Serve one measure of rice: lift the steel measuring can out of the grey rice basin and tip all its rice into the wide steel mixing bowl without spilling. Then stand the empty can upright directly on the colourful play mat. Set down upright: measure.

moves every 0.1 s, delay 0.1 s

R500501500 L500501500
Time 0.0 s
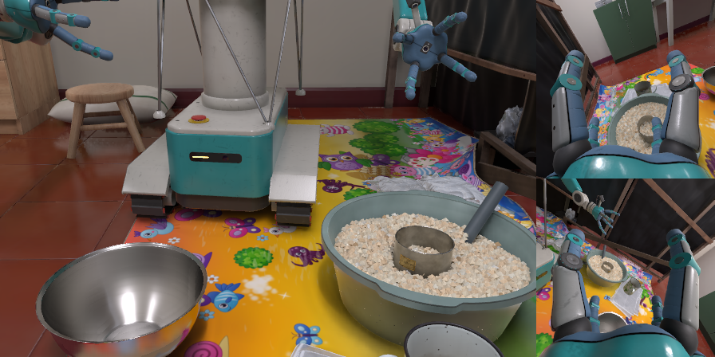C522 R440505432600507499498520402126t500427623i572500623m500572623r428500623e378514503 L572526451488507401410456508126t500573623i573500623m500427623r427500623e585484564

R500504501 L500504501e507498498
R500512501e493507500 L500511501e514500494
R500517500501500500500e489511499 L500516501e517503491
R500514500e490512498 L500514500e516503491
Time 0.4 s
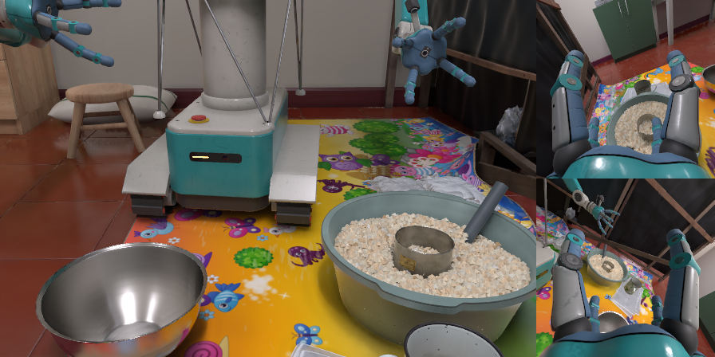C522 R440510432600507499498521402126t500427623i572500623m500572623r428500623e376517503 L572530452488507401410456507126t500573623i573500623m500427623r427500623e590484562

R500505500499500500500e492506498 L500507499e514500492
L500501499e509497496
hold
hold
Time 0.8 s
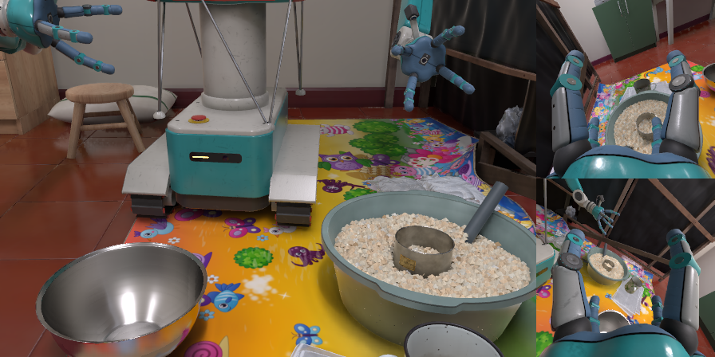C522 R440510432600507499498520402126t500427623i572500623m500572623r428500623e374518503 L572532451488507401410456507126t500573623i573500623m500427623r427500623e593484559

R499502500 L498504499501501499500
R498502500 L496508498502503497500
R495501501 L492513495504506495500
R493501501 L489518493507509493500
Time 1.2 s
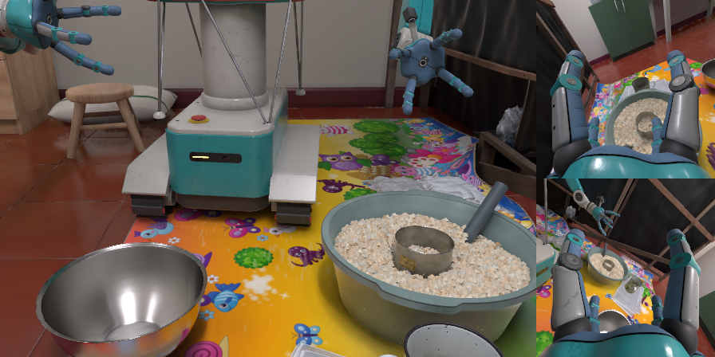C522 R439511432600507499498520402126t500427623i572500623m500572623r428500623e374518503 L570535450484511402409460510126t500573623i573500623m500427623r427500623e595485557

R492501501 L487523492508510491500
R490502502 L486526491509511488500
R488502502 L487527490510510487500
R487502502 L488527490511509487500
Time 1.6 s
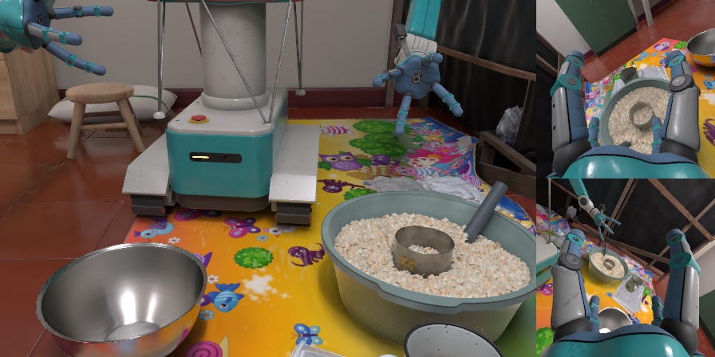C522 R435511433600507499498520402126t500427623i572500623m500572623r428500623e372517504 L564545446473527408406474520126t500573623i573500623m500427623r427500623e597490551

R487502502 L490527491510509486500
R486502502 L492527491510508485500
R485502502 L494526491510507485500
R485503502 L495525491510506485500
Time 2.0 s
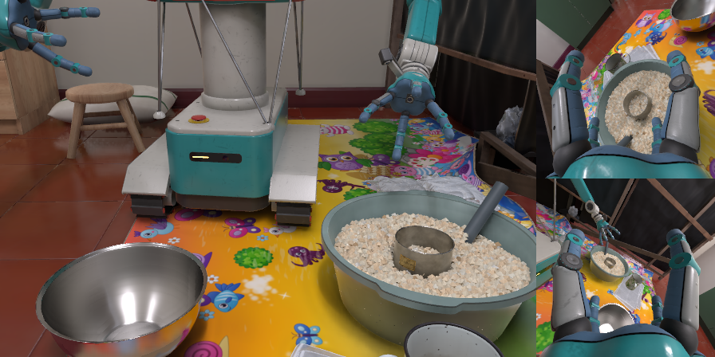C522 R429512434600507499498520402126t500427623i572500623m500572623r428500623e369516506 L560557443470546417405491529126t500573623i573500623m500427623r427500623e593497547

R485502502 L498524491510505485500
R484502502 L500522491509504484500
R485502502 L503520490509503483500
R486502502 L504518490509502483500
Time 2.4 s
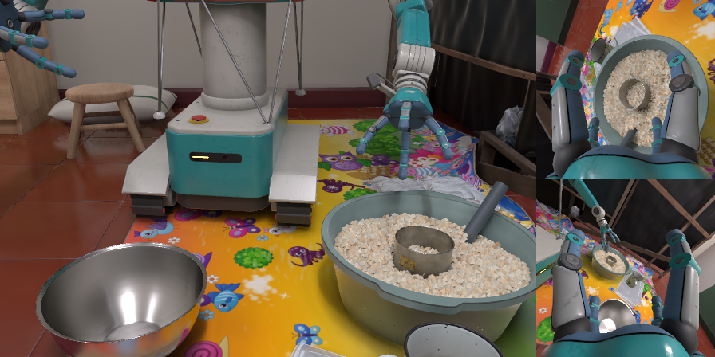C522 R422512435600507499498520402126t500427623i572500623m500572623r428500623e367515507 L561567438479563426407510535126t500573623i573500623m500427623r427500623e584507544

R486502502 L505517490508501483500
R487502502 L505517490508500483500
R488502502 L504518489508499482500
R489502501 L502518489507498483500e472518484
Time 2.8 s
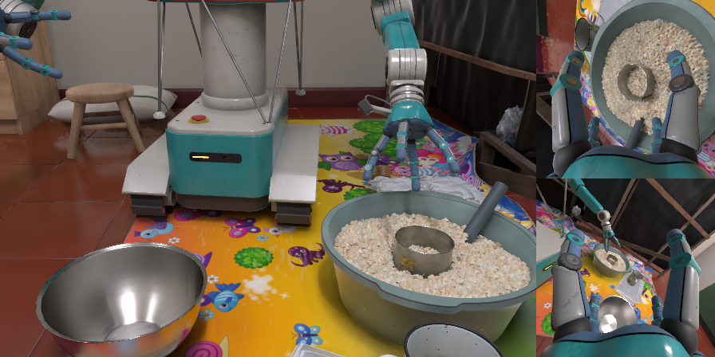C522 R416513435600507500498520402126t500427623i572500623m500572623r428500623e365514508 L563574434497575433412530538126t500573623i573500623m500427623r427500623e573515538

R491502501 L500517491505498485500e474515485
R493501501 L499514493504498488500e478511488
R495501501 L499510495503498492500
R497501501 L499506497501499495500
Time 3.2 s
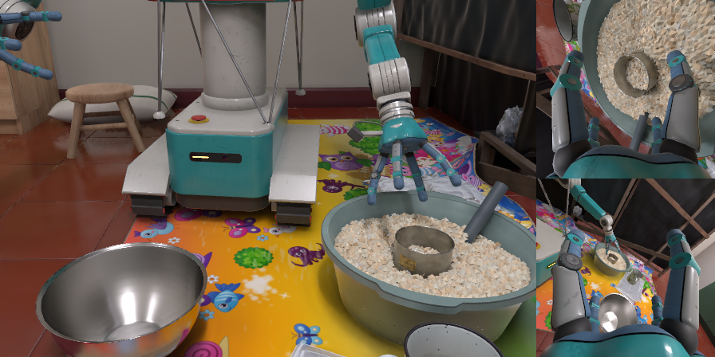C522 R413513436600507500498520402126t500427623i572500623m500572623r428500623e363513508 L564580430513578438418543538126t500573623i573500623m500427623r427500623e564521533

L500504499
L500502500
hold
hold
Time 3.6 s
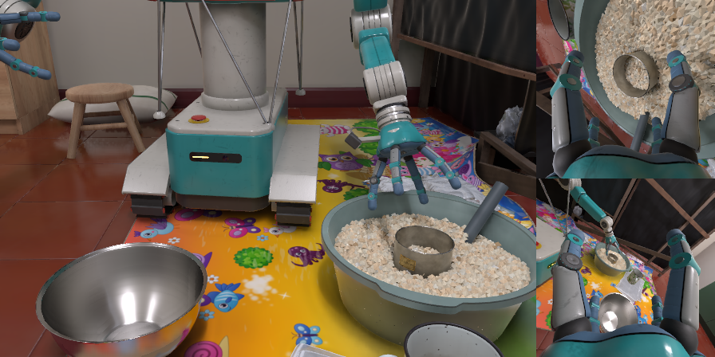C522 R413513436600507500498520402126t500427623i572500623m500572623r428500623e363513508 L564581430514577438419545538126t500573623i573500623m500427623r427500623e563521532

hold
hold
hold
hold
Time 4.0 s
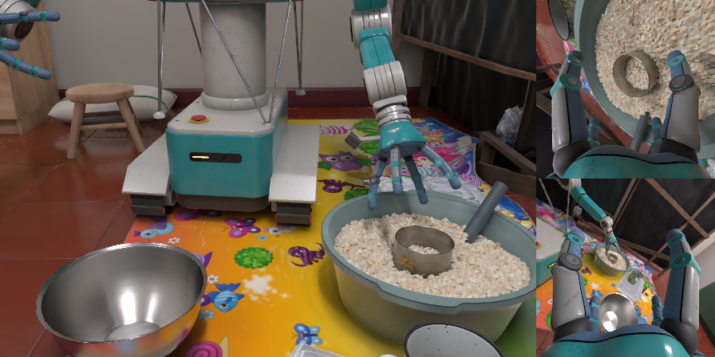C522 R413513436600507500498520402126t500427623i572500623m500572623r428500623e363513508 L564581430514577438419545538126t500573623i573500623m500427623r427500623e563521532

L501505499t500498501i496500501m500504501r504500501
L502509496t500489504i484500505m500516505r516500505
L503515492t500497501i496500502m500504502r504500502
L504521488t500490503i484500504m500516504r516500504
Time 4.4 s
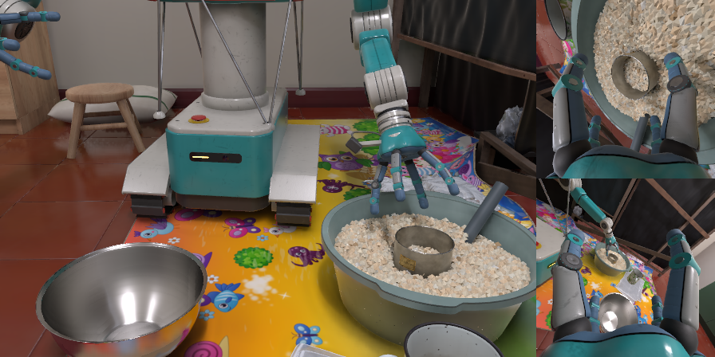C522 R413513436600507500498520402126t500427623i572500623m500572623r428500623e363513508 L564584428514577438419545538117t500566626i564500626m500436626r436500626e563522530

L505526487t500483502i473500502m500527502r527500502
L505528486t500478502i467500501m500533501r533500501
L504527488t500507497i511500497m500489497r489500497
L501523490t500517495i526500494m500474494r477500494
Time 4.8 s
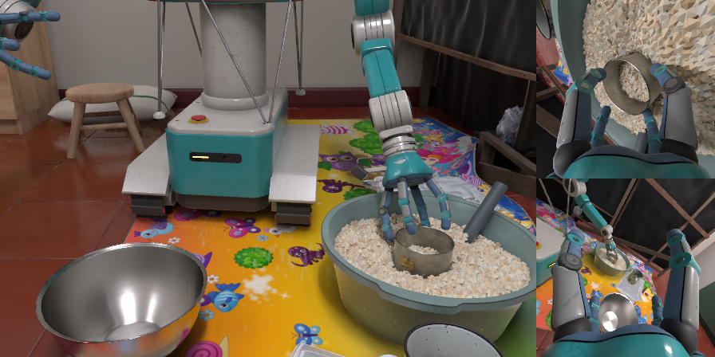C522 R413513436600507500498520402126t500427623i572500623m500572623r428500623e363513508 L567596423515578439419545538079t500551627i541500628m500459628r450500628e562524522

L500520492t500519496i528500495m500472495r475500493
L501519497t500511497
L500517499t500508497r496500498
L499515500t500506497
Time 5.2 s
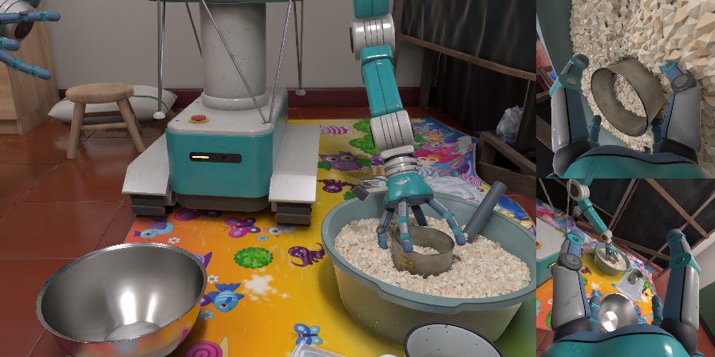C522 R413513436600507500498520402126t500427623i572500623m500572623r428500623e363513508 L567603420514577438419545537124t500569624i568500624m500432624r428500622e560526516

L500512501t500504497
L500509502r502500501
hold
Lt500503499r502500501
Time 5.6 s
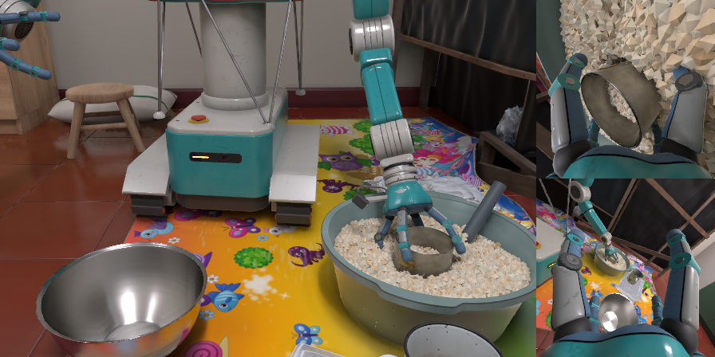C522 R413513436600507500498520402126t500427623i572500623m500572623r428500623e363513508 L567605420514577438419545537126t500571621i569500624m500431624r429500622e560526514

Lt500502500
L500504501500500500500r502500501
hold
Lt500501500r503500501
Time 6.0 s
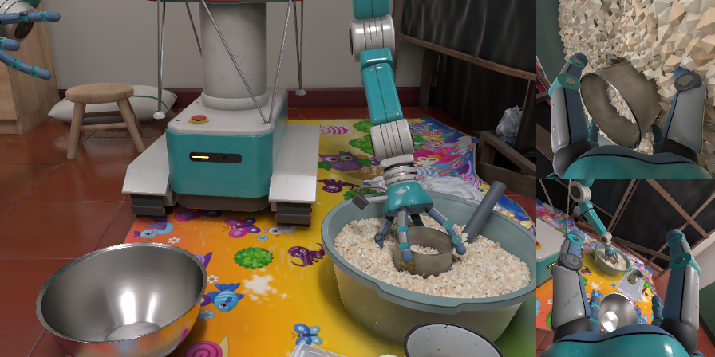C522 R413513436600507500498520402126t500427623i572500623m500572623r428500623e363513508 L567606420514578439418544538126t500571622i569500624m500431623r430500623e560526514

Lt500501501
Lt500500501
Lt500495501i497500500m500503500r506500501
L500504501i496500500m500504500
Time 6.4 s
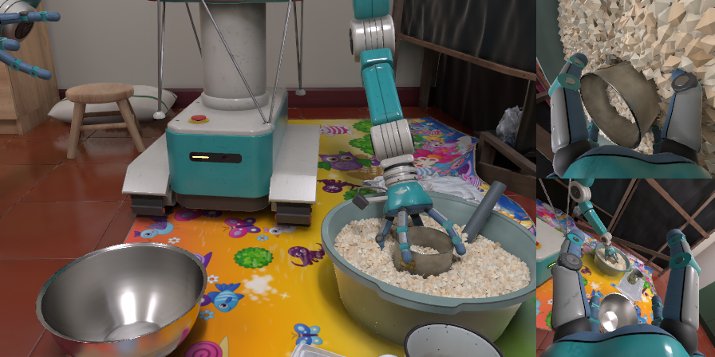C522 R413513436600507500498520402126t500427623i572500623m500572623r428500623e363513508 L567606420514578439419544538124t500569623i568500624m500431623r431500623e560526514

L501505500t500495500m500502500
L502505499t500496500i496500500m500499500r506500501
L502504499t500496500i496500499m500498500
L501504499t500496500r507500500
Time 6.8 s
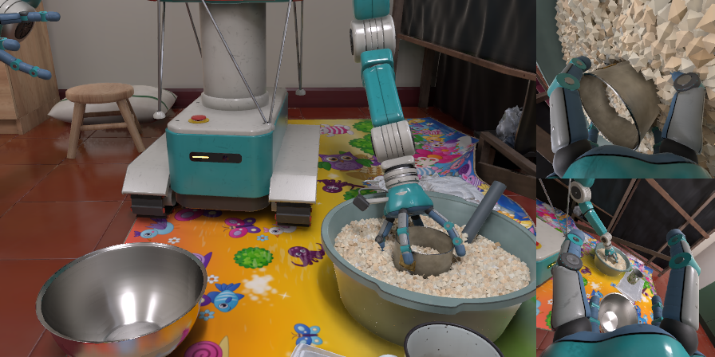C522 R413513436600507500498520402126t500427623i572500623m500572623r428500623e363513508 L568606420514578439418544538121t500566623i563500624m500431623r432500622e560526513

Lt500495501i496500500r507500501
Lt500495501i495500500r508500501
Li499500500r509500502
hold
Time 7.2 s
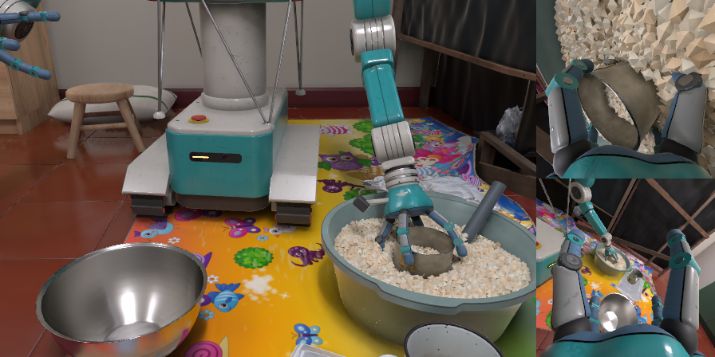C522 R413513436600507500498520402126t500427623i572500623m500572623r428500623e363513508 L567607420514578439418544538121t500565622i560500623m500430623r433500621e560526513

Lt500495501r510500502
Lt500496501
L501502500t500500501i498500501m500502501r505500502
L501500500t500492502i487500501m500513503r516500503
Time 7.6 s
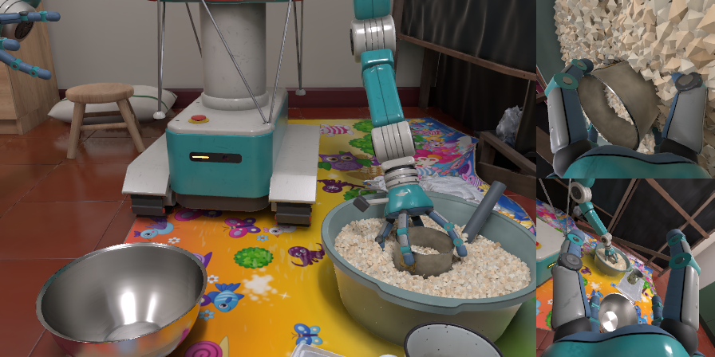C522 R413513436600507500498520402126t500427623i572500623m500572623r428500623e363513508 L568607420514578439418544538122t500565623i561500623m500430623r433500621e560526513

L501498500t500481502i472500500m500529504r531500502
L501494500t500469501i458500495m500544501r547500498
L501490499t500468499i457500492m500545498r549500496
L501484499t500469498i457500491m500543497r544500494e506497510
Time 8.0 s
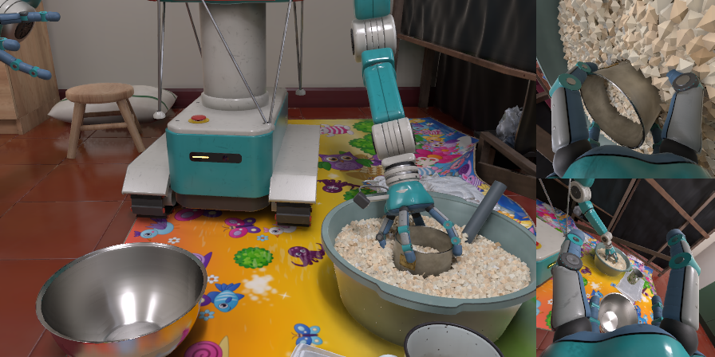C522 R413513436600507500498520402126t500427623i572500623m500572623r428500623e363513508 L568605421514579441418543538100t500554624i555500624m500440625r443500624e561526514

L501476497497500499500m500542496r543500493e507497512
L501469497t500475497i456500490m500542495r543500492e507496513
L501463498497499500500t500474496i456500489m500543494r544500491
L500460497498499501500t500473496i455500489m500543494
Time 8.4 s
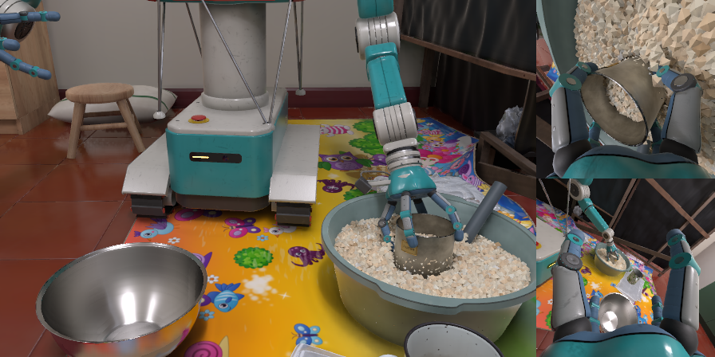C522 R413513436600507500498520402126t500427623i572500623m500572623r428500623e363513508 L567594421514579440418543538098t500553624i554500624m500441624r444500624e564524519

L498462497499498502500t500473495i455500488m500544493r545500490
L495463496500497503500t500473495i454500487
L491464496501496505500r544500489
L488465496501496506500t500475495i453500487m500545492r542500489
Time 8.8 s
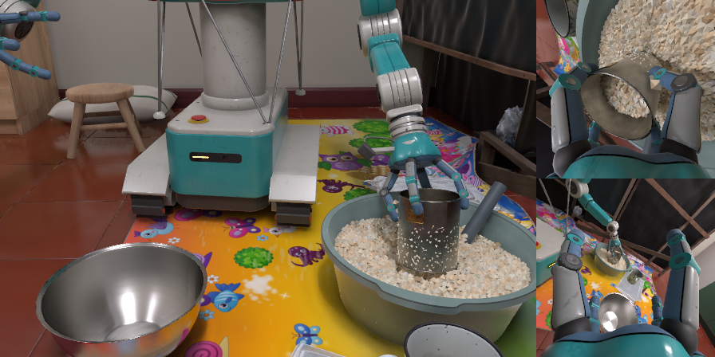C522 R413513436600507500498520402126t500427623i572500623m500572623r428500623e363513508 L565579419512581442414538535093t500548623i554500624m500441624r449500624e565524521

L486468497502495506500r542500489
L486473496502496506500t500475495r542500488e496503494
L487480497501497505500i452500486m500546491e497502493
L492487499501497503500t500474495r543500488
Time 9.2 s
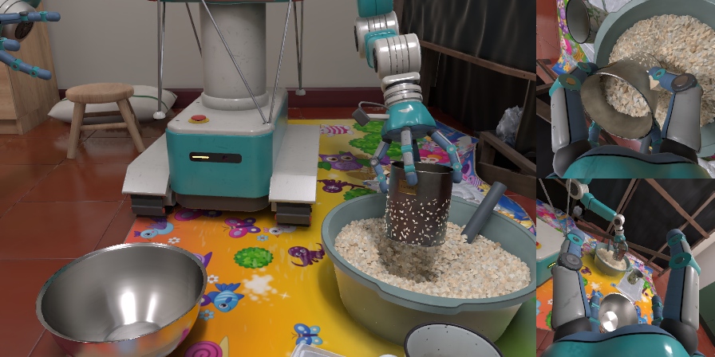C522 R413513436600507500498520402126t500427623i572500623m500572623r428500623e363513508 L560568418508584446409529531093t500548623i554500624m500441624r449500623e563525519

L494490499500498502500
L497495499500499501500
hold
hold
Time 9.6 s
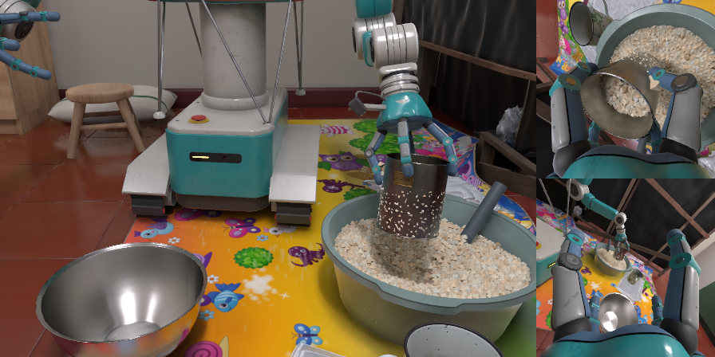C522 R413513436600507500498520402126t500427623i572500623m500572623r428500623e363513508 L558566418508584447408527529093t500548623i554500624m500442624r449500623e562525518

hold
L500499501
hold
hold
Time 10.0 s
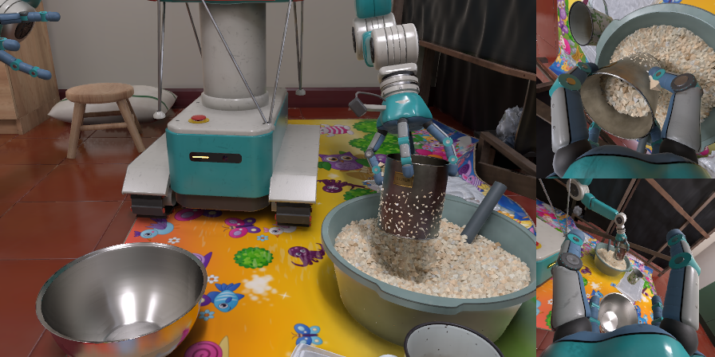C522 R413513436600507500498520402126t500427623i572500623m500572623r428500623e363513508 L558566418508584447408527529093t500548623i554500624m500442624r449500623e562525518

hold
hold
hold
hold
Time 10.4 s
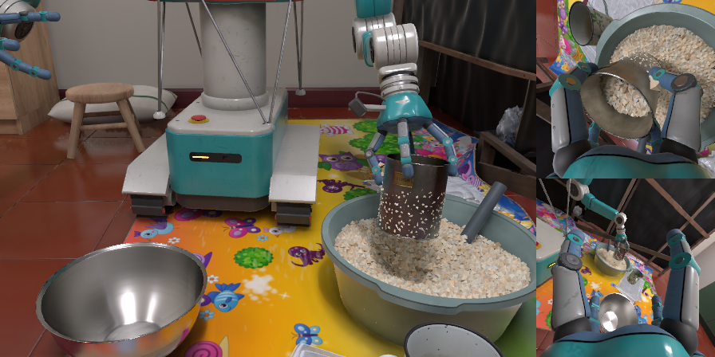C522 R413513436600507500498520402126t500427623i572500623m500572623r428500623e363513508 L558566418508584447408527529093t500548623i554500624m500442624r449500623e562525518

hold
hold
hold
hold
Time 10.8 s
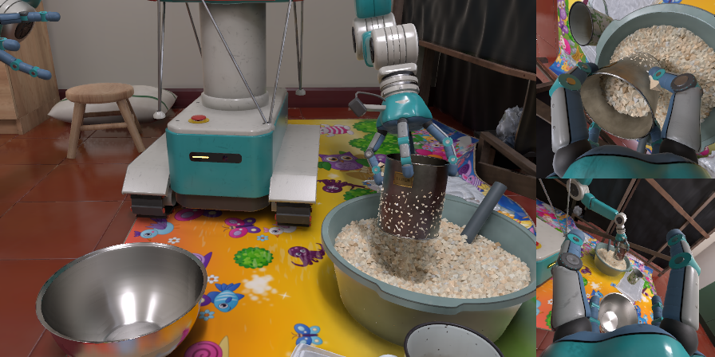C522 R413513436600507500498520402126t500427623i572500623m500572623r428500623e363513508 L558566418508584447408527529093t500548623i554500624m500442624r449500623e562525518

hold
hold
hold
hold
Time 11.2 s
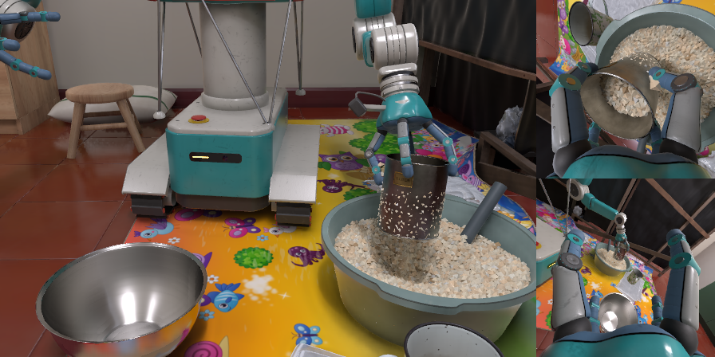C522 R413513436600507500498520402126t500427623i572500623m500572623r428500623e363513508 L558566418508584447408527529093t500548623i554500624m500442624r449500623e562525518

hold
hold
hold
hold
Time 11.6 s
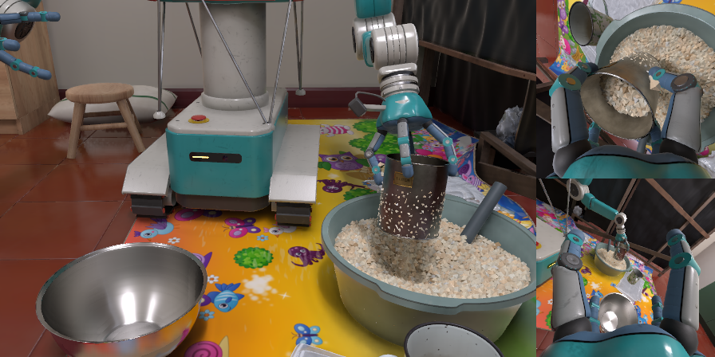C522 R413513436600507500498520402126t500427623i572500623m500572623r428500623e363513508 L558566418508584447408527529093t500548623i554500624m500442624r449500623e562525518

hold
hold
hold
hold
